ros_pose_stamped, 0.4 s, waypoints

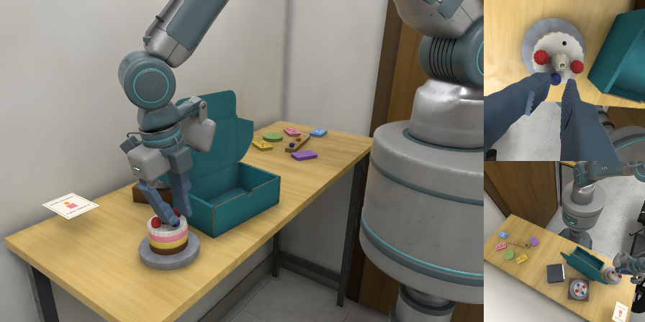R 279 494 101, 3 -21 -98, 18 -96 21, 19. Camera -242 799 434, 70 -61 -37, -65 -76 1
pose: {position: {x: 0.2793, y: 0.4936, z: 0.1007}, orientation: {x: 0.990, y: 0.090, z: 0.007, w: 0.105}}
gripper: {position: 0.0192}

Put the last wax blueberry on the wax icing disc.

pose: {position: {x: 0.2978, y: 0.3732, z: 0.1807}, orientation: {x: 0.994, y: 0.031, z: 0.000, w: 0.102}}
gripper: {position: 0.0242}
